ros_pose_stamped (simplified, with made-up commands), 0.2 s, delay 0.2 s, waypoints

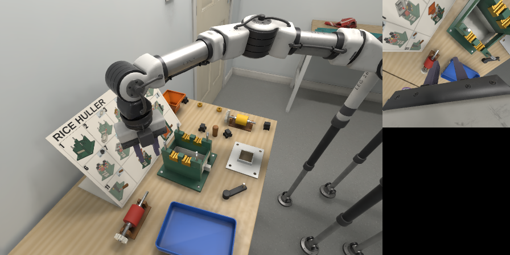R 891 137 191, -1 0 -100, -89 -46 1, 34. Base. Camera 773 478 614, 0 -72 -69, -100 2 -2
pose: {position: {x: 0.8914, y: 0.1368, z: 0.1911}, orientation: {x: 0.854, y: -0.521, z: -0.007, w: 0.002}}
gripper: {position: 0.0336}
base: {forward: 0.0000, left: 0.0000, turn_left: 0.000}

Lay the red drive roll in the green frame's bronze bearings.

pose: {position: {x: 0.8916, y: 0.1365, z: 0.1908}, orientation: {x: 0.854, y: -0.521, z: -0.003, w: 0.002}}
base: {forward: 0.0271, left: 0.0631, turn_left: -0.059}
